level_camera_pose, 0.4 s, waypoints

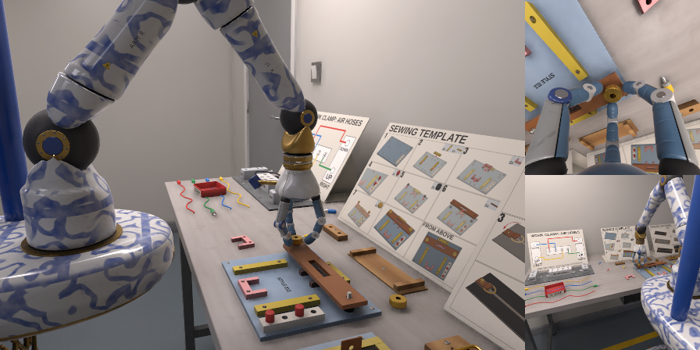R 71 309 758, 0 100 0, 68 0 73, 34, tips 0 -25 146, 22 13 147, -21 12 147. Base. Camera 360, 0 22 97, 100 0 0
R518577439500600500568500573034t500500500i500500500m500500500 B500500500

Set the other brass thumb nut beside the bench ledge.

R518577439500600499599500511024t500504500i495497500m505497500
